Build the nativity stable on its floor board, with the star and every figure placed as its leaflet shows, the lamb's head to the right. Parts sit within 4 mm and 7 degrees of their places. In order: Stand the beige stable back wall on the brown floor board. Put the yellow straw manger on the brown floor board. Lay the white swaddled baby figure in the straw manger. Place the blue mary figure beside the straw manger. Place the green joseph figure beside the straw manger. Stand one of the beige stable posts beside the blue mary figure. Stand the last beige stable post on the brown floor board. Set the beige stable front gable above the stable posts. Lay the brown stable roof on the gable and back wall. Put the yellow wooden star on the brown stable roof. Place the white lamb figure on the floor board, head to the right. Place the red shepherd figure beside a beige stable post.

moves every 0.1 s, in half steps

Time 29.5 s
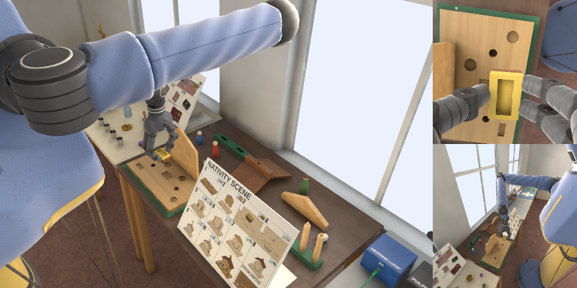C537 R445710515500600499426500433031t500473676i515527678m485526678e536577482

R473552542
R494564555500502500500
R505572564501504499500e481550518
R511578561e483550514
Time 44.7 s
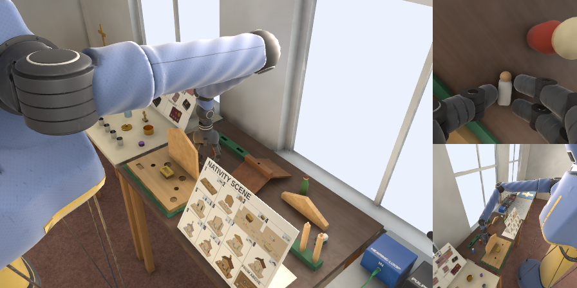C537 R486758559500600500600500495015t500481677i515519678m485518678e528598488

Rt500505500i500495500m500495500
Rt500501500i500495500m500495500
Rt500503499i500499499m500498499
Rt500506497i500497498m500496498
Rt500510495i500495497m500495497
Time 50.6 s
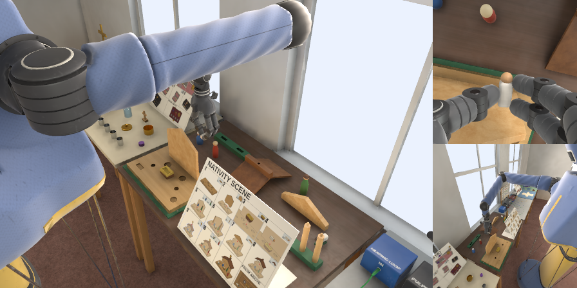C537 R485710548501600500571499430012t500483676i515518678m485517678e543574473

R471438470499538499500
R458448468497538500500
R447456468497538500500
R441466467497536500500e496490507
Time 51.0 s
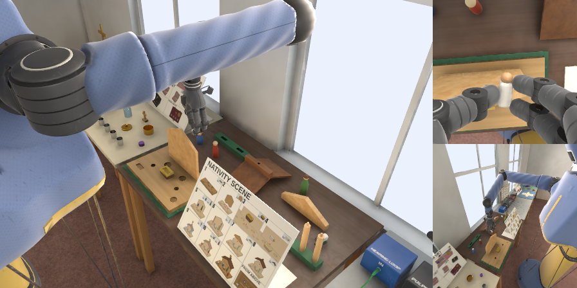C537 R477700542502600499551498414012t500483676i515518678m485517678e544571471

R436476470497536500500e488490517
R433486470497538500500e481474526
R431496469497538500500e478480529
R431506469499538499500e479506528
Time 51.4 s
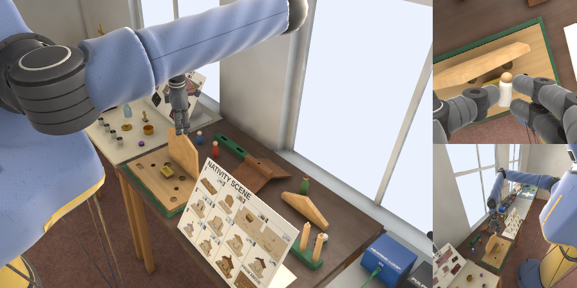C537 R462697534501600498521497402012t500483676i515518678m485517678e540566476

R433518467499538499500e482530525
R437522469499536501500e487534521
R440530469499536501500
R443540472499538501500
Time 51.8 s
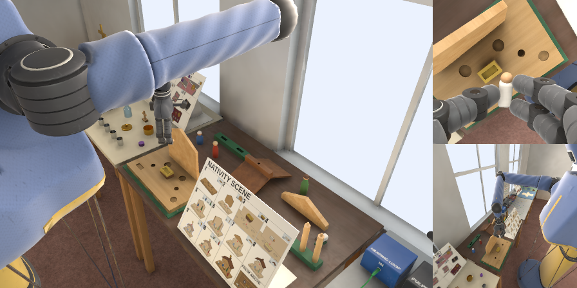C537 R449703527501600497493497400012t500483676i515518678m485517678e536572482

R444548476499538501500
R454550489500538500500
R462556498499536499500
R478558512500536500500
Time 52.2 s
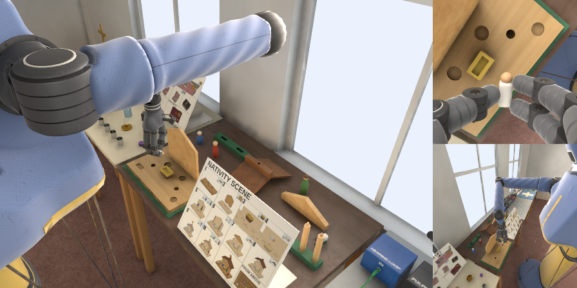C537 R440715525500600496465496406012t500483676i515518678m485517678e531585487

R495558527500536500500e493546504
R508556537500536500500e494546500
R512556538500536500500e494550497
R513556534500536500500e499546493
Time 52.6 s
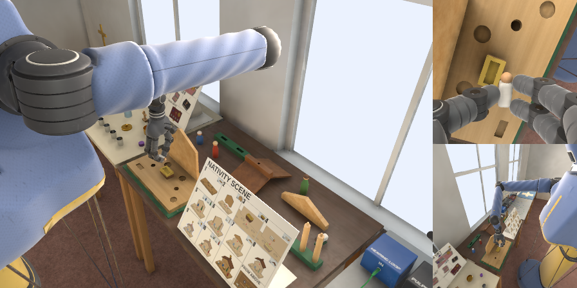C537 R442728533498600495441495420012t500483676i515518678m485517678e529596488

R509558524501534501500
R505552514503530500500
R501544507501524499500
R500534503501514499500
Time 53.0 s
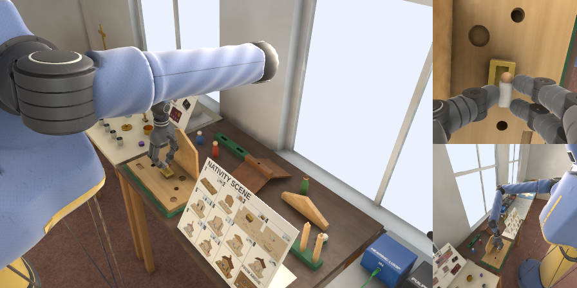C537 R443740536497600495425495434012t500483676i515518678m485517678e528606487

R499524501
R497512500
hold
hold
R499502501
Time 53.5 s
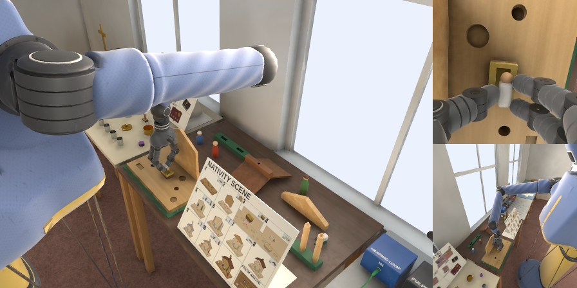C537 R443742536497600496425495434012t500483676i515518678m485517678e527608487

R499506501
R499506501
R500504503
R501502501
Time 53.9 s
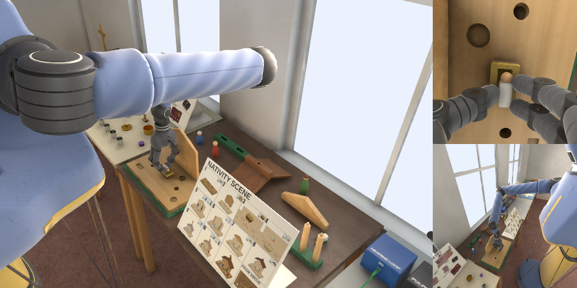C537 R444744537497600496425495434012t500483676i515518678m485517678e527610487

hold
R497498500
hold
hold
Rt500507498i500492497m500492497
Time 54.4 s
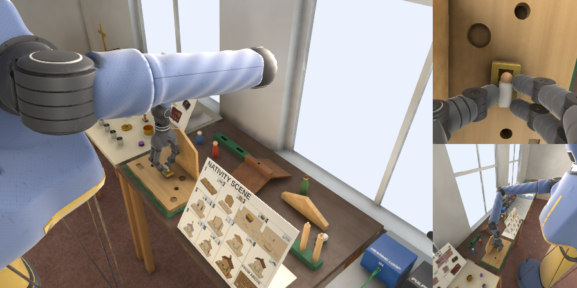C537 R444744537497600496425495434012t500483676i515518678m485517678e527610487

hold
R499500499499502501500
R499502499
R497502500
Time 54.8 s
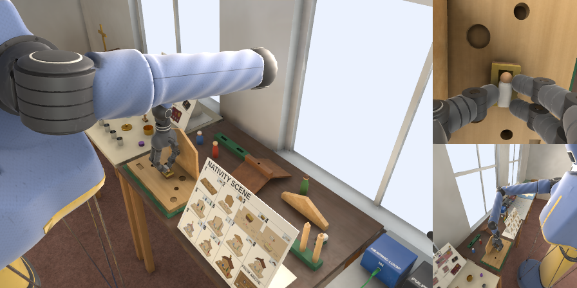C537 R444745537496600495424494435012t500482677i515517678m485516678e527610486

R497504500
R497504500
R497502500
hold
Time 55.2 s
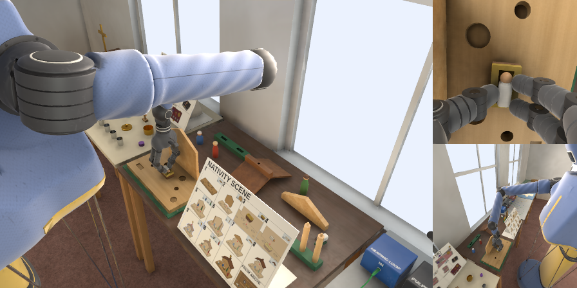C537 R444746537496600495424494435012t500482677i515517678m485516678e527611486

R497500497
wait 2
R497498500
hold
Rt500504499i500497499m500497499
Rt500500499i500499500m500499500
Rt500498500i500502500m500502500
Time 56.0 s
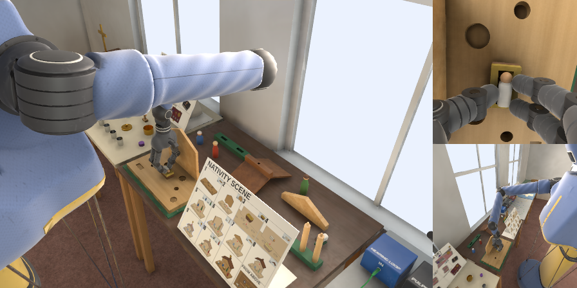C537 R444746537496600495424494435013t500482677i515517678m485516678e527611486

Rt500497500i500503500m500503500
Rt500497500i500504500m500504500
Rt500493500i500506500m500507500
Rt500494500i500504500
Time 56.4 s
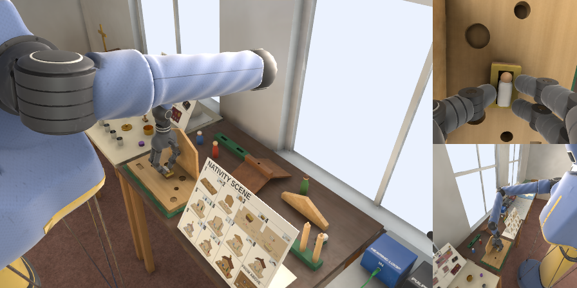C537 R444746537496600495424494435021t500478677i515521678m485520678e527611486

Rt500496500i500503500
Rt500499500
hold
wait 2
R496480501
